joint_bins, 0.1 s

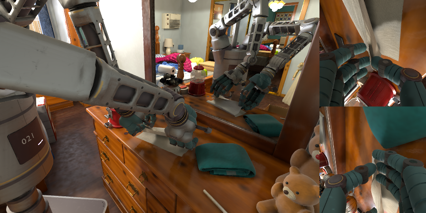R joints 21 77 42 84 114 -22 -19, 835 159 85, 27 60 -75, -35 -66 -66, 0, tips 0 -6 227, 37 11 233, 0 20 237, -37 21 234. L joints -36 68 -31 115 -69 35 142, 593 267 66, 15 65 -74, -52 -59 -62, 0, tips 0 9 228, 37 -28 235, 0 -16 231, -37 -27 235. Torso joints 226. Camera 748 -548 562, -7 90 -42, 100 7 -1

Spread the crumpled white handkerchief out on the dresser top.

123 128 130 122 131 120 128 0 128 128 128 128 128 128 128 128 128 128 128 128 131 121 127 129 127 127 121 0 128 128 128 128 128 128 128 128 128 128 128 128 128
